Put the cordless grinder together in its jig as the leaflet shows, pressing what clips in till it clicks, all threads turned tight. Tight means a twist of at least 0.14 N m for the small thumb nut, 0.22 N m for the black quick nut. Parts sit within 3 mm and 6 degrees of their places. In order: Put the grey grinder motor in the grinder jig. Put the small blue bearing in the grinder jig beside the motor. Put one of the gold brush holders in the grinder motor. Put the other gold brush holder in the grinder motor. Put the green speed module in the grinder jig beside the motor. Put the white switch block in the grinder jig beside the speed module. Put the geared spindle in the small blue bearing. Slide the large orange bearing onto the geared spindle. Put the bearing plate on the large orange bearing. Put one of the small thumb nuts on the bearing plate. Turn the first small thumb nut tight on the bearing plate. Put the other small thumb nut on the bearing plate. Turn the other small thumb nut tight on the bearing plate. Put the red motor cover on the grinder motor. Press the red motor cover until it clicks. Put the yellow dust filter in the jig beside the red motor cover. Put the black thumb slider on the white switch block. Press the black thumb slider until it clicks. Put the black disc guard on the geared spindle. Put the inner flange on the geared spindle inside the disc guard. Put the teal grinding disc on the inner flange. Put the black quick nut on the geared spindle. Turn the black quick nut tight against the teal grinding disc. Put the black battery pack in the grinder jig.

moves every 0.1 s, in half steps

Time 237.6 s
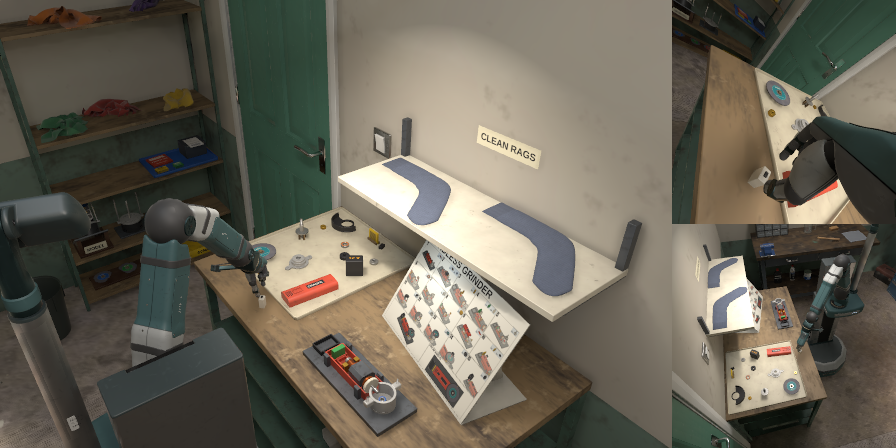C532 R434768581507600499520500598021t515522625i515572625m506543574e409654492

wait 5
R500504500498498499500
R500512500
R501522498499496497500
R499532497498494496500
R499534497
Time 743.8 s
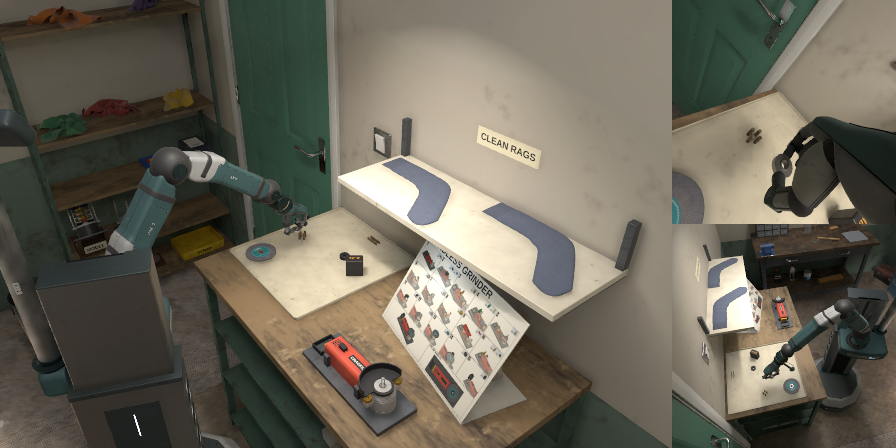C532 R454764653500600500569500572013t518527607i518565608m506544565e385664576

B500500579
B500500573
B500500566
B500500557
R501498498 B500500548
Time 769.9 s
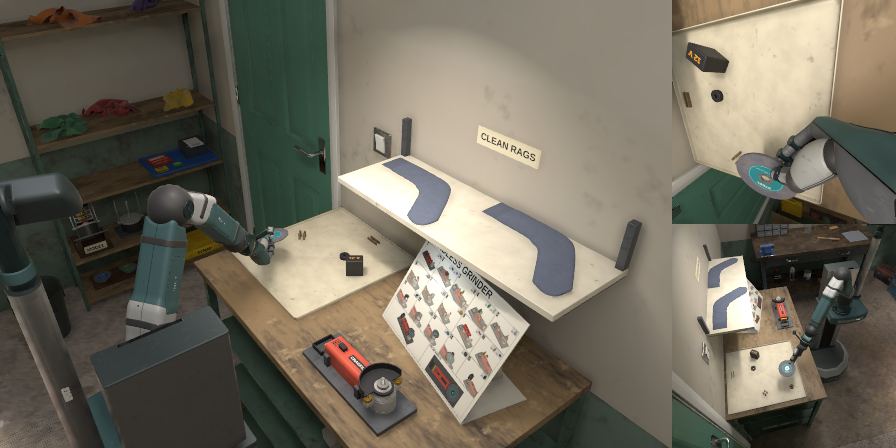C532 R439755620519508598512599489000t515540623i522552625m505553625e403659515

R512500477525508497500
R504498493510502499500
hold
R502500501
R502502501500500500500
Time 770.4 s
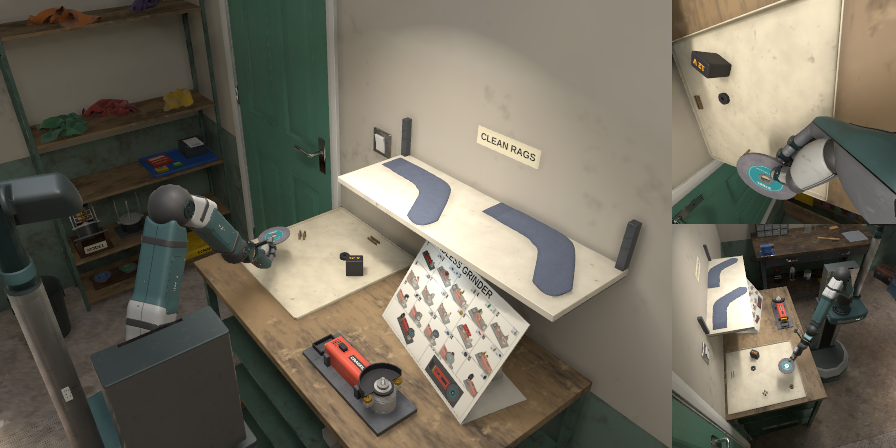C532 R439755619521501598513599496000t515540623i522552625m505553625e403659515

hold
R501498498
R500492500
R500484500e500486500
R500476500e501474503
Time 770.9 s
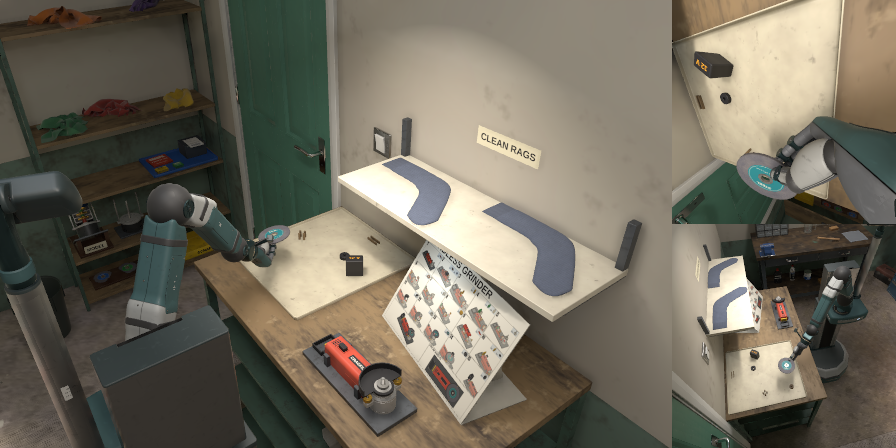C532 R440752619521501598513599496000t515540623i522552625m505553625e403658515

R500466500e502464504
R500458500e500458500
R500448500e498452496
R500444500e497450493
R500450500e499454497
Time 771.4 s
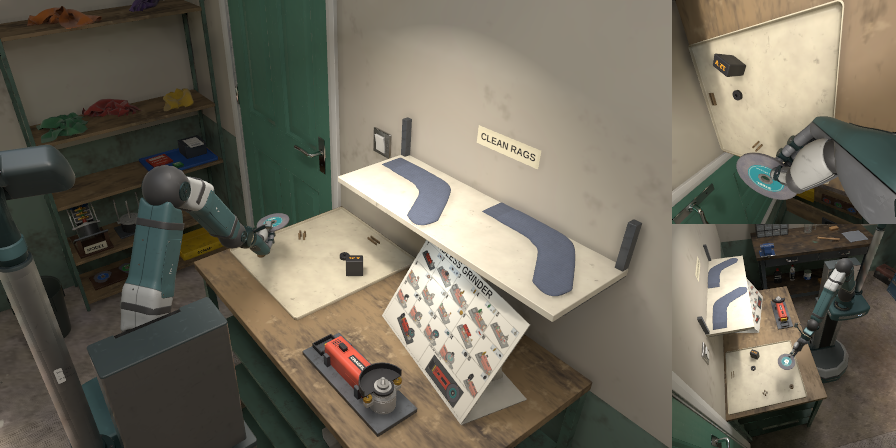C532 R440742619521501598513599496000t515540623i522552625m505553625e403647514

R500454500e499456497
R500458500e500458500
R500456500e500458500
R500458500t503523490m500491496e501458503
R500458500e500456500
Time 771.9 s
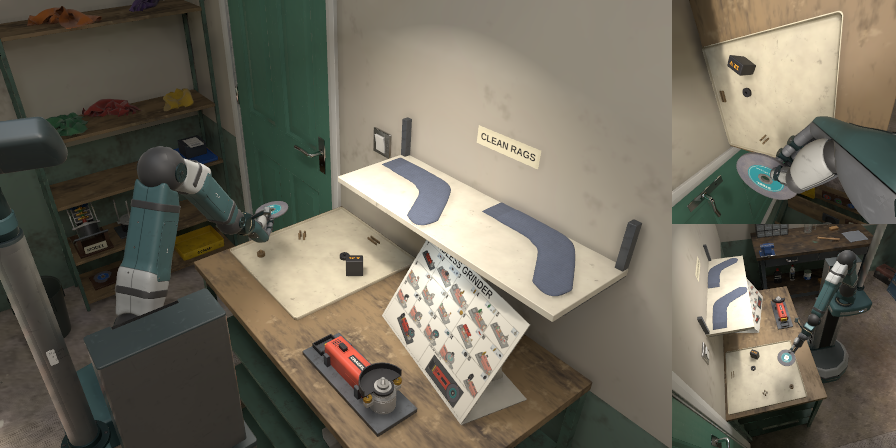C532 R440729619521501598513599496000t516540624i522552625m505553625e403636514

R500458500e501458503
R500456500e500456500
R500456500e500456500
R500456500e500456500
R500456500e500456500
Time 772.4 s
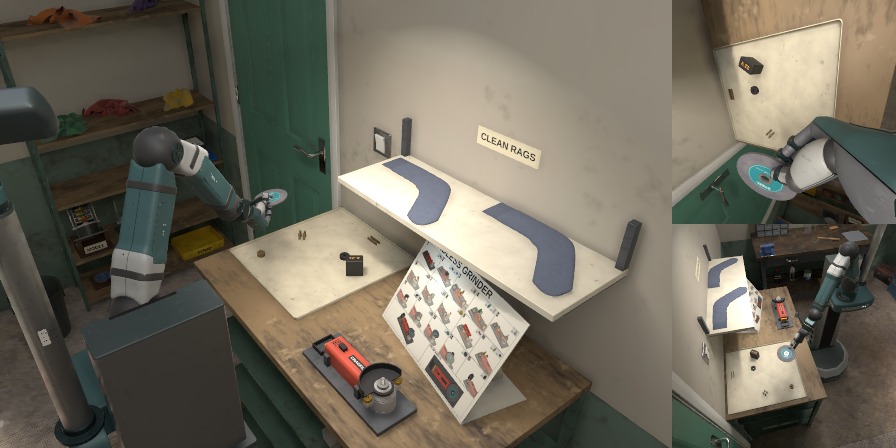C532 R440719619521501598513599496000t516540624i522552625m504552625e403624514

R500456500e500456500
R500456500e500456500
R500456500e500456500
R500456500e500456500
R500456500e500456500
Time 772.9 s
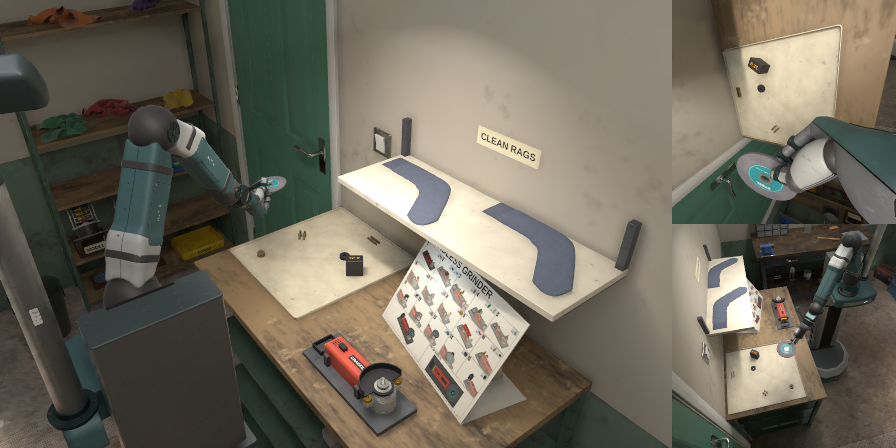C532 R440707619521501598513599496000t516540624i522552625m504552625e403613514

R500456500e500456500
R500458500e500456500
R500458500e500456500
R500458500e500456500
R500460500e501458503
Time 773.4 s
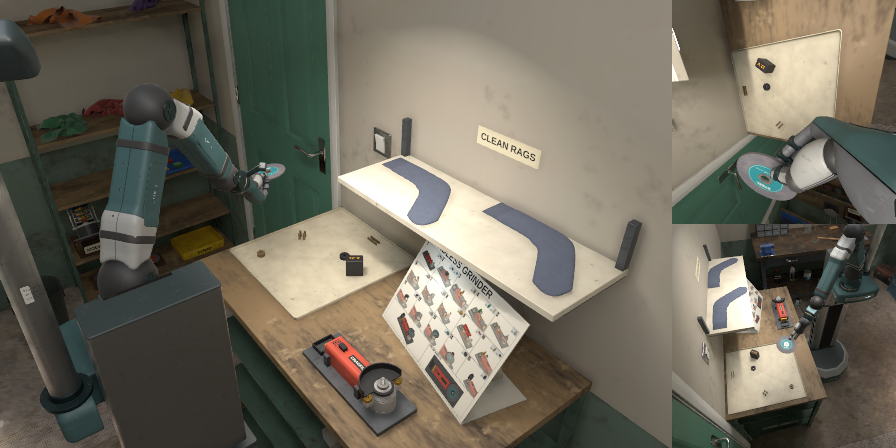C532 R440696619521501598513599496000t516540624i522552625m504552625e403602514

R500468500e502462508
R500480500e503474507
R500492500e501488503
hold
hold
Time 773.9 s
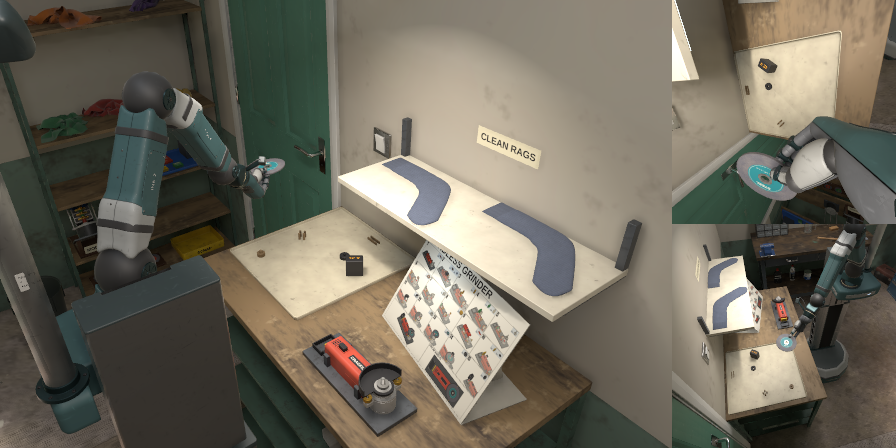C532 R440693619521501598513599496000t516540624i522552625m504552625e403597515

B499500500
B494500500
B485500500
R502496497 B476500499
B467500499
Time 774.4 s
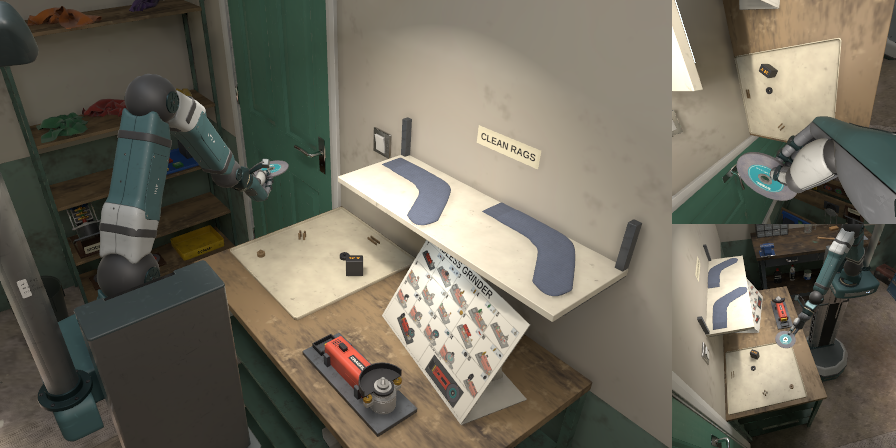C532 R442693615521501598513599496000t516540624i522552625m504552625e406597511

B459500499
B451500499
B445500499
B440500498
B434500498
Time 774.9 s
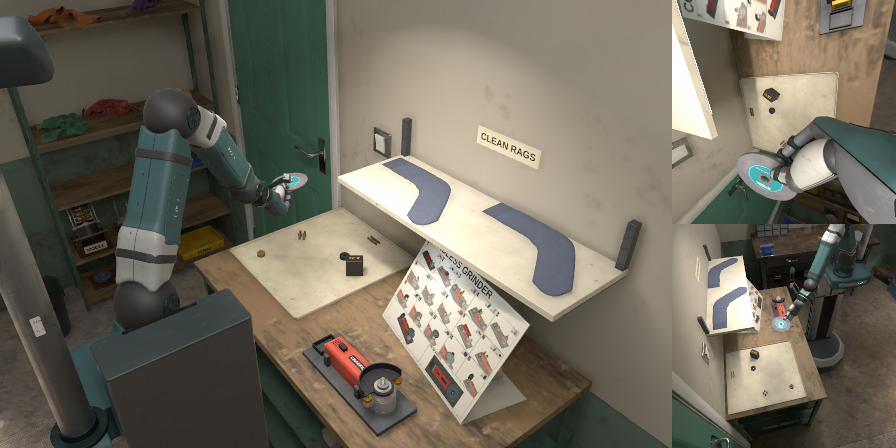C532 R460692591522501598513599496000t516540624i522552625m504552625e421597490

B430500498
B426500498
B426500498
B425500498
B425500498
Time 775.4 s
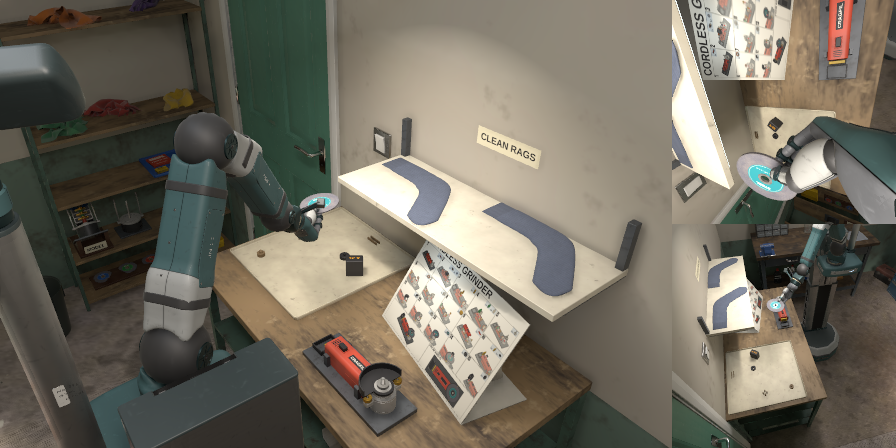C532 R482692560522501597513599496000t516540624i522552625m504552625e442597460

B426500498
B430500499
B434500499
B438500499
B444500498
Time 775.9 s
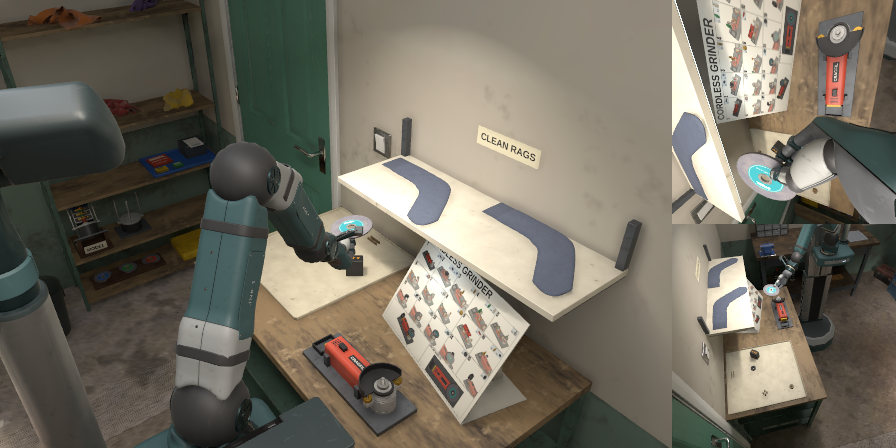C532 R502692531523501597513599496000t516540624i522552625m504552625e462597430

B451500499
B458500499
B466500499
B475500499
B484500499
